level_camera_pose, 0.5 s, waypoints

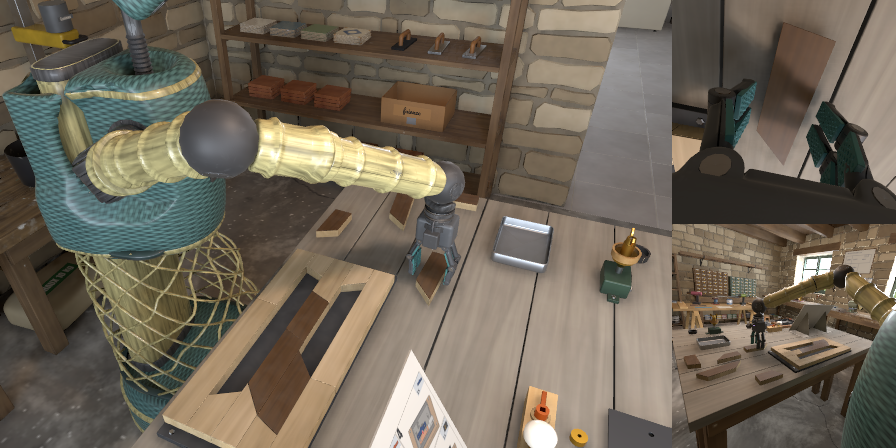R 211 763 887, 0 100 0, 89 0 -46, 71. Camera 800, -1 58 81, 100 1 0
R553691472500600500589500454071

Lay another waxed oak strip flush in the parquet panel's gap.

R553691472500600500589500454037
